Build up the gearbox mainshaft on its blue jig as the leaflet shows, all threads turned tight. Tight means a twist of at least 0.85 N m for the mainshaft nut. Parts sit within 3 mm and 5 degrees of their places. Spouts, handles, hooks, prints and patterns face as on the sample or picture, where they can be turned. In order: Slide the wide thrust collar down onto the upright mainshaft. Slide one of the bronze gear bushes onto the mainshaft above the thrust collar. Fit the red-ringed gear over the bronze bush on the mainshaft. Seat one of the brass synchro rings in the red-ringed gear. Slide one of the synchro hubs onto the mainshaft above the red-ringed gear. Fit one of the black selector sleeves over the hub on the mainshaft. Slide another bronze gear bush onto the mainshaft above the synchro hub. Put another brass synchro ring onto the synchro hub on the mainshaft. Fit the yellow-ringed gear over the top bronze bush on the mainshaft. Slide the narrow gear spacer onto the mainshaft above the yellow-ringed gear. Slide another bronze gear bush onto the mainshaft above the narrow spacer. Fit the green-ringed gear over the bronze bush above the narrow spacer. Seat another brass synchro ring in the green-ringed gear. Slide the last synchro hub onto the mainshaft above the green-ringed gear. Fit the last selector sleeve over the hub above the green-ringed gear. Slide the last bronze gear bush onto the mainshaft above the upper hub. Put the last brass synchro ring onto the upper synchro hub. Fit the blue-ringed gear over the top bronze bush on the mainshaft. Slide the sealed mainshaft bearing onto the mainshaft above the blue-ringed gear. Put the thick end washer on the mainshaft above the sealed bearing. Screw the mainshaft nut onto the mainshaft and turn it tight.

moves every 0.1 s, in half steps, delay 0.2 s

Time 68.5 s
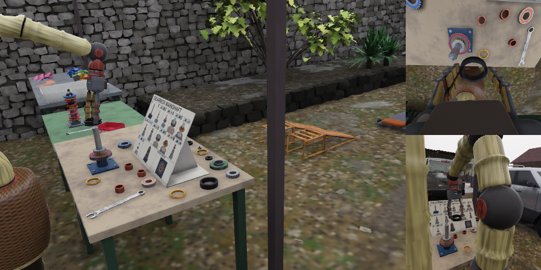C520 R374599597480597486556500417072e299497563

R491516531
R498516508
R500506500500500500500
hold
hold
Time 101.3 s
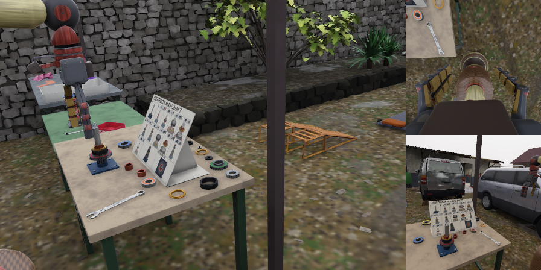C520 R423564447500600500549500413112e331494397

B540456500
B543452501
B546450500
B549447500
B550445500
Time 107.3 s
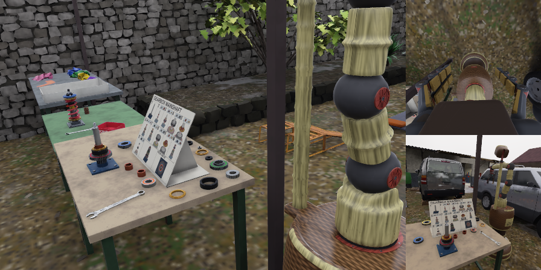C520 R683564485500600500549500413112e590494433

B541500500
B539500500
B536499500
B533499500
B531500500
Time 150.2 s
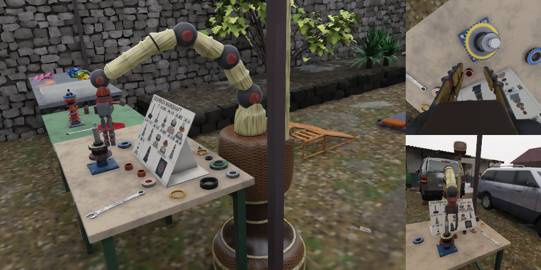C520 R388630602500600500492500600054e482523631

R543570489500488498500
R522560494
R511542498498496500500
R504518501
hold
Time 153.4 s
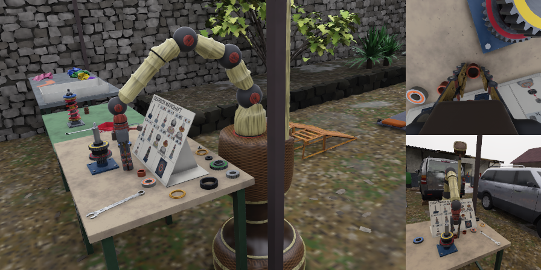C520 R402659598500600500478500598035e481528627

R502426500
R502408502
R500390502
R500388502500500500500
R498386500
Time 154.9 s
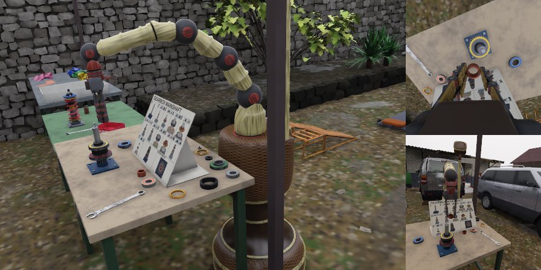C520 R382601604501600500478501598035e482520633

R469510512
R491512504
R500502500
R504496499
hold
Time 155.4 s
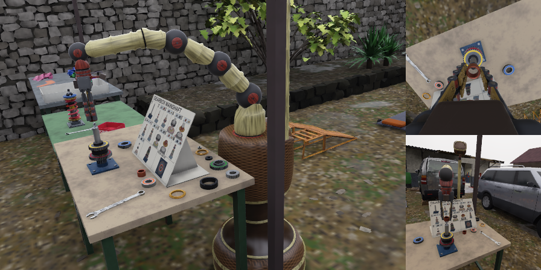C520 R368600609500600500478500598035e470530634

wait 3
R504496499
hold
hold
R504496501
hold
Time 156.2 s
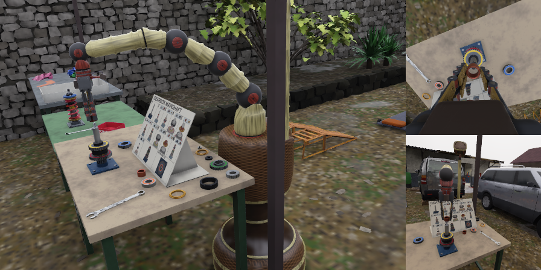C520 R368600609500600500478500598035e471530633

hold
R504512501
R504528501
R504536499
R504530499
R504528499
R504532501
R504548501
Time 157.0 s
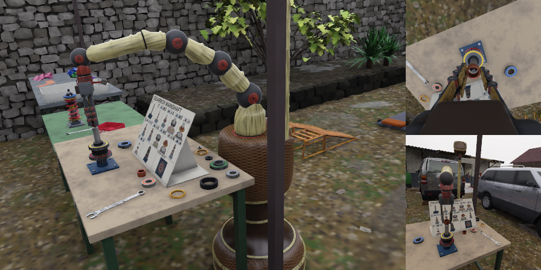C520 R368606609500600500478500598035e471530633

R504566499
R504566499
R504554499
R504536499
R504522499
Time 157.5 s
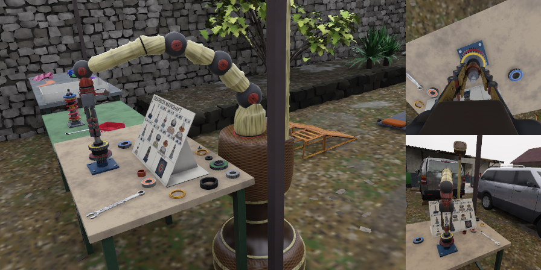C520 R368620609500600500478500598035e469533633

R504510499
hold
hold
R504498499500500500514
hold
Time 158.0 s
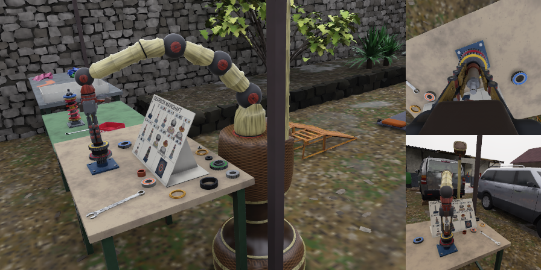C520 R368626609500600500478500598035e469534633

hold
hold
hold
hold
hold
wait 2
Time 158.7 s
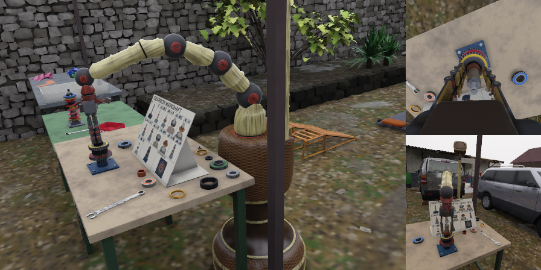C520 R368627608500600500478500598049e469534633

hold
R502478500
R502454500
R502422500
R504402501
R502386500
R502384500
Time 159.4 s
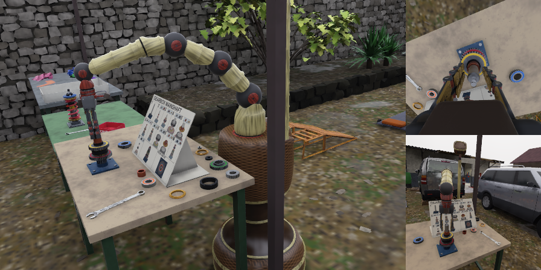C520 R368621609500600500478500598049e470532633

R511384498500498498500
R528390496500498498540
R557408492500498500540
R584428487500498500540
R606456484500498500540
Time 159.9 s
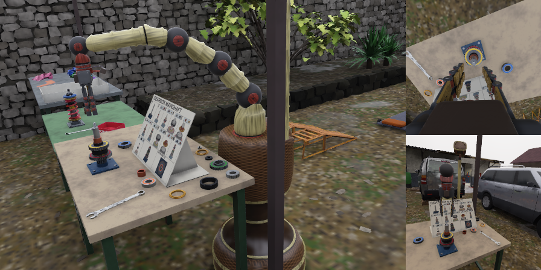C520 R370591608500600500478500597049e473527634

R614478481500500500540
R616494482500500498540
R616496484500498498540
R616498484500498498535
R616496484
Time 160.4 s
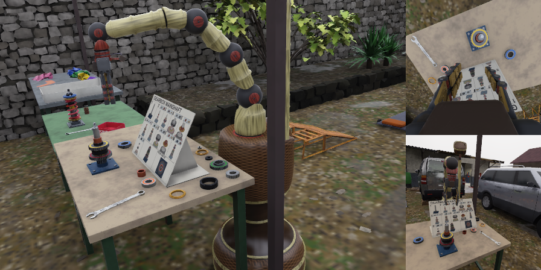C520 R395581605499600500477500597067e496509636

R616494484
R616496484500498498500
R616496484
R614496483
R614496485498498498500
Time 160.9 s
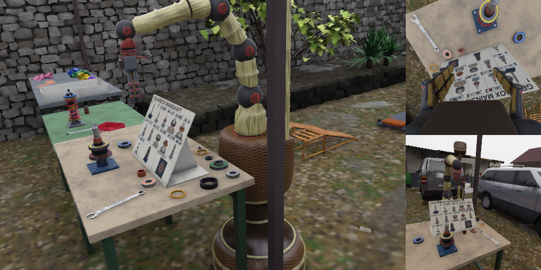C520 R425581601499600500475500597102e521498640

R614496485
R614496485
R614496483
R614496483500498498500
R614496485
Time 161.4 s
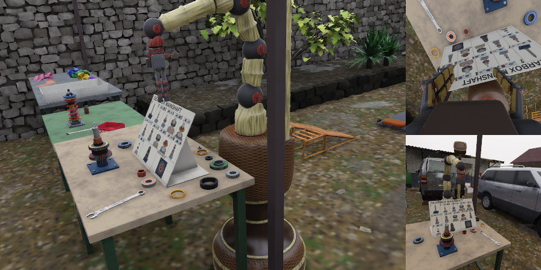C520 R454581597499600500474500597102e544494648

R614496485
R615496486
R614500485498498498500
R612508485
R601530487
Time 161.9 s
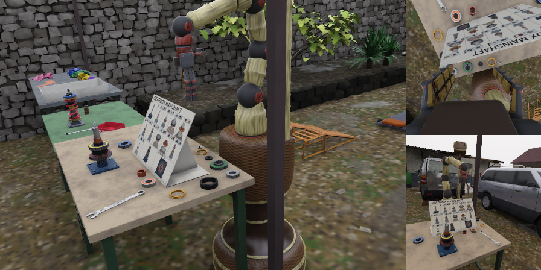C520 R483582593499600500473499596102e561494660

R586556490499498496500
R559584494
R531600496
R513610499
R504612501
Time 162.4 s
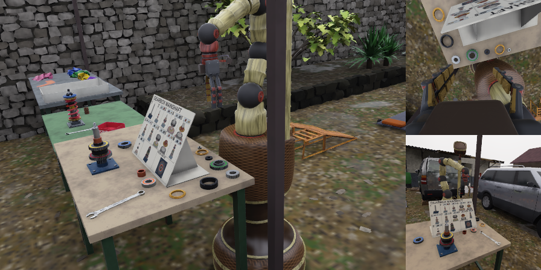C520 R506593590499600500472500596102e566497671

R502612502
R500612502498498502500
R500612502
R500612502
R502608502
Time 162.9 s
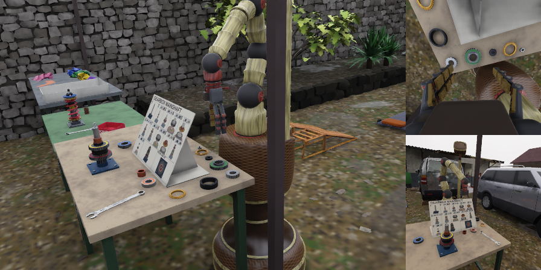C520 R507619590501600500472500596102e559498661

R502598502
R500576502
R500550502
R500522502
R500506502
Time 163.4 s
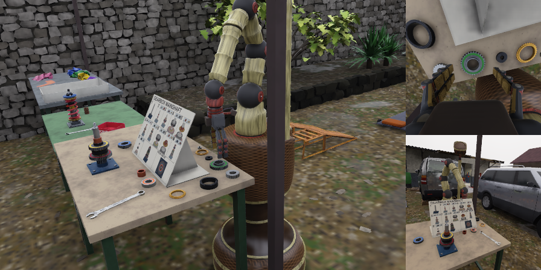C520 R508648590500600500471500596102e548501646

R500498502500500500500
hold
hold
R500510500
R500524498
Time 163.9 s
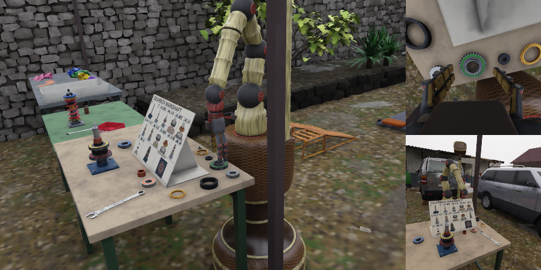C520 R507651590500600500471500596102e546502644

R500536498
R500536500500500500490
R502530502
R501520504
R502508502
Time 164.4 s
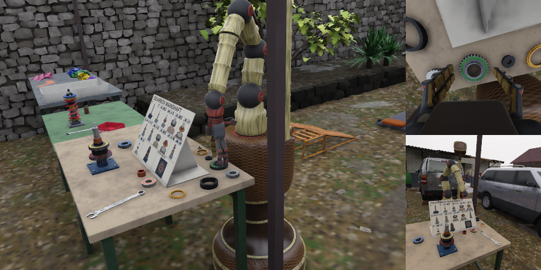C520 R507657589500600500471500596102e542504638

hold
R500498502
R500498502500500500460
R500498502500500500460
R502496502498500500460
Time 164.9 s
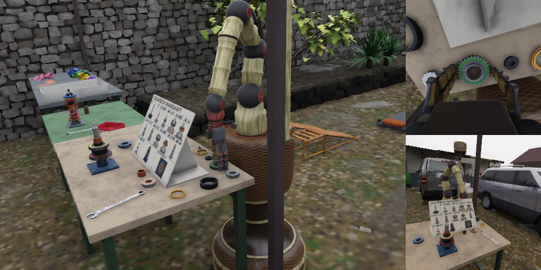C520 R507661589500600500471500596092e540505636

R502496502498500500460
R502496502500500500490
R500498502500498500490
R500496502500500502490
hold
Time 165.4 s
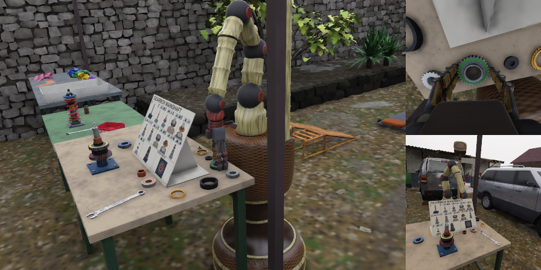C520 R507661589500600500471500596082e540505636

hold
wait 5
R499496504
hold
hold
hold
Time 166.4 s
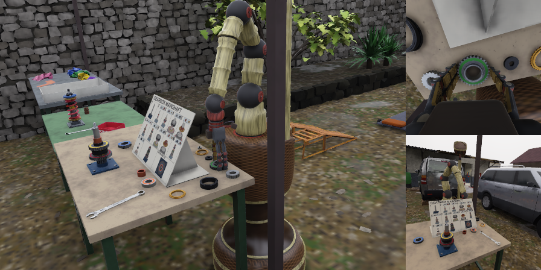C520 R507661589500600500471500596081e540505636

R500478502
R500456502
R500424502498500500500
R502402502
R500388500
R500384500
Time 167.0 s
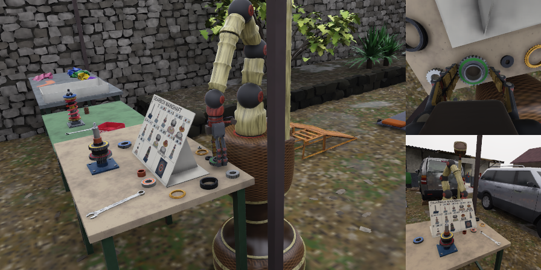C520 R507654589500600500471500596081e545503642

R498382500
R498382500
R500382500
R500382500
R500382502
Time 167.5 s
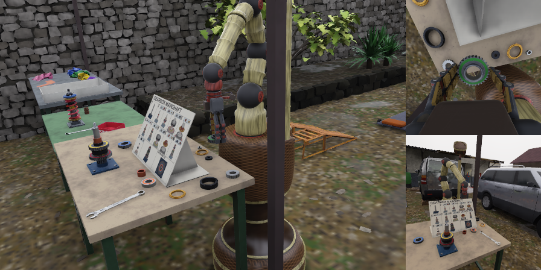C520 R507626589500600499471501596081e557498659

R498382500
R500382500
R496382501
R481386504
R462396506
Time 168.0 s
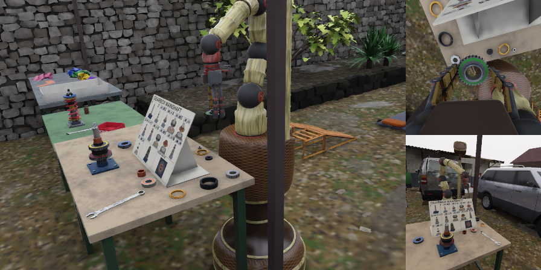C520 R507598589500600499471500596081e565497670

R430426510
R405460515
R392492520
R390506520
R391514522
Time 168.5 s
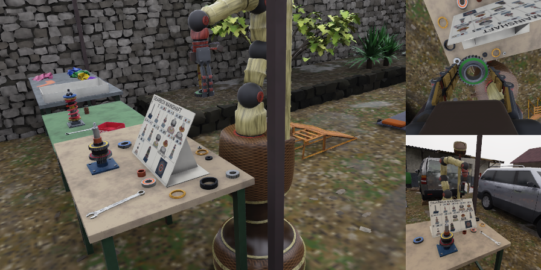C520 R494577591501600499471501596081e565495666

R392514520
R392516520
R390516520
R390516520
R390516520
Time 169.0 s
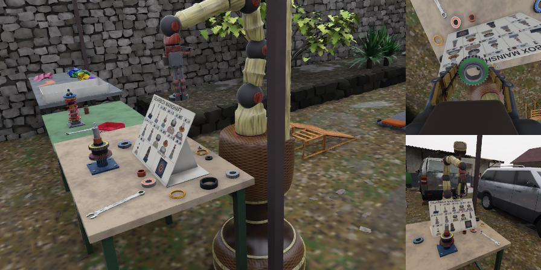C520 R469580595501600500471501596081e552493652

R390516520
R390516520
R392514520
R392516520
R390516520500500502500
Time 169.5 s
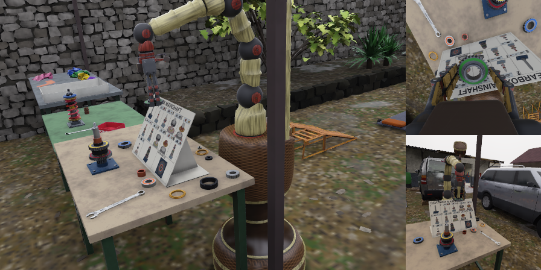C520 R438586599501600500471500596081e531496643

R390516518
R390514518
R390516518
R392516518
R392516518
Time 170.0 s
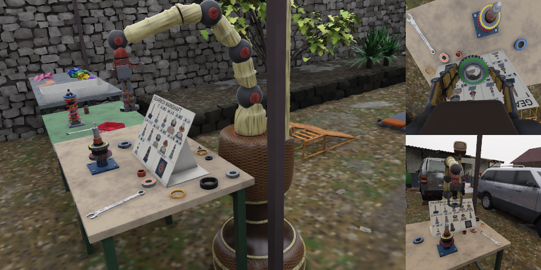C520 R410591603501600500471500596081e507504637

R390514518
R390516518
R396516517
R407518515
R439520510
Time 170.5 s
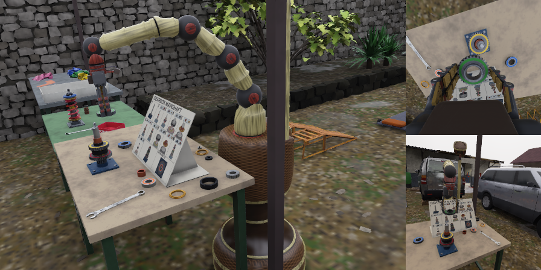C520 R382596607501600500471500596081e483518634

R471524504
R496514501
hold
hold
R502494498
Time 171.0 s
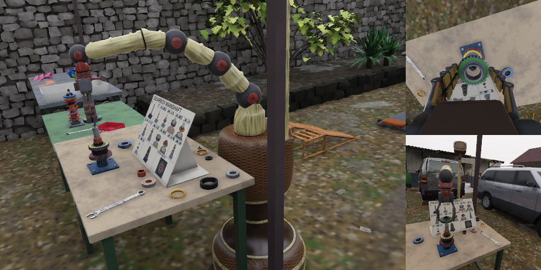C520 R368602609500600500471500596081e471530634

hold
hold
hold
R507492497
hold
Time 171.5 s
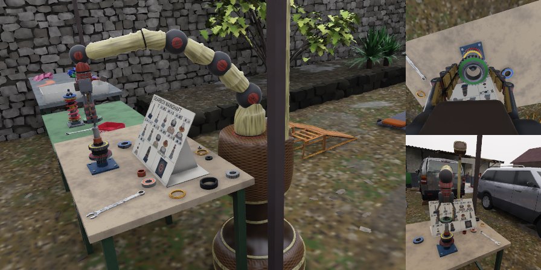C520 R368602609500600500471500596081e471530634

R505494497
hold
hold
hold
R506510501
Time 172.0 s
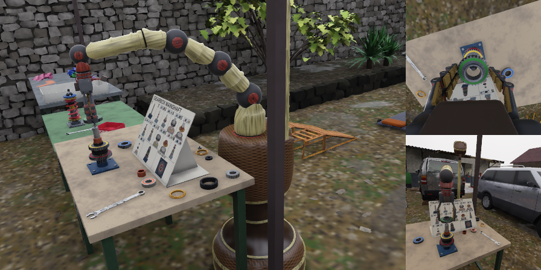C520 R368602609500600500471500596081e471530633

R506530501
R506556499
R504568499
R504570499
R504560501
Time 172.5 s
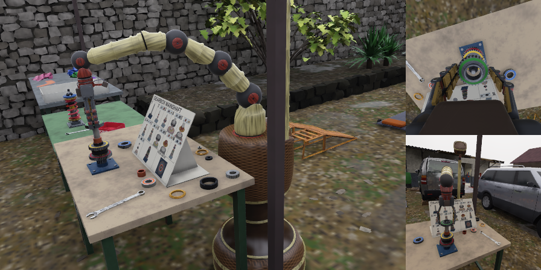C520 R368609609500600500471500596081e471530633

R504542501
R504526501
R504510499
hold
hold
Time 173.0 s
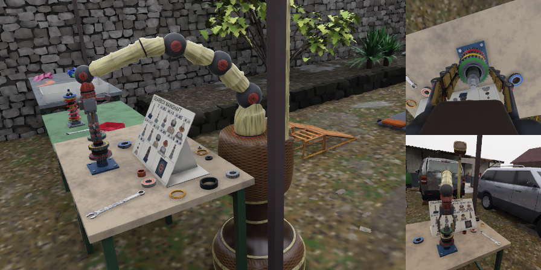C520 R368624609500600500471500596081e469533633

hold
hold
R504502501
R504512501
R504516501
R502514500
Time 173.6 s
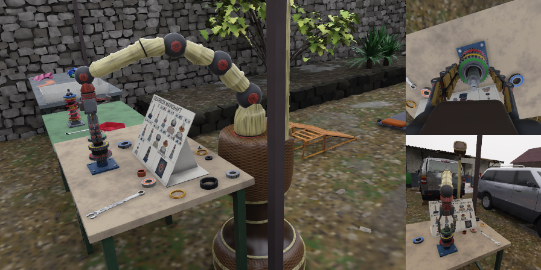C520 R369625609500600500471500596081e469533633

R502506498
R504500499
hold
hold
R504500501500500500514
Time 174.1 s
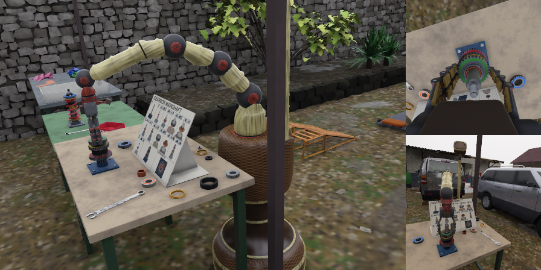C520 R368628609500600500471500596081e468534633

hold
hold
hold
hold
hold
hold
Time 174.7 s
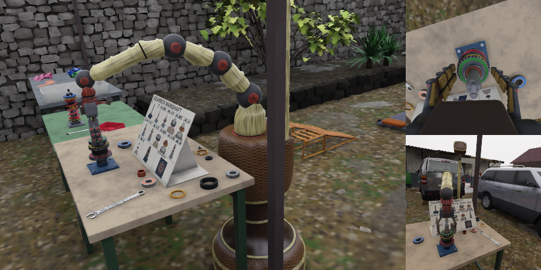C520 R369629609500600500471500596093e468535633

hold
R502478498
R502456498
R500424500500498500500
R502404500
R504388499
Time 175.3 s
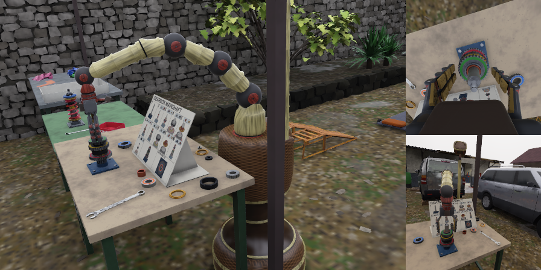C520 R369625609500600500471500596096e469533633

R512390492500500500488
R532406474500498500500
R554430456
R574472440500496500500
R584508434
